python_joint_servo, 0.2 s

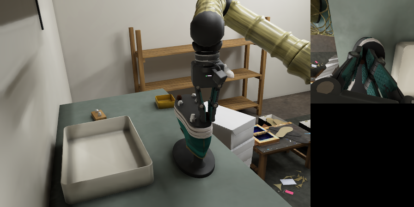R joints 126 38 79 125 -60 -84 -11, 513 -42 205, 0 -1 -100, 100 7 0, 12. Torso joints 516. Base. Camera 581 648 517, 10 -92 -37, -99 -8 -7
arm.servo_j([2.197, 0.658, 1.375, 2.190, -1.053, -1.470, -0.183])
arm.gripper.move(0.012)
torso.move(0.516)
base.move(0.000, 0.000, 0.000)

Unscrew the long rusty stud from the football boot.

arm.servo_j([2.131, 0.668, 1.448, 2.191, -1.082, -1.519, -0.637])
arm.gripper.move(0.009)
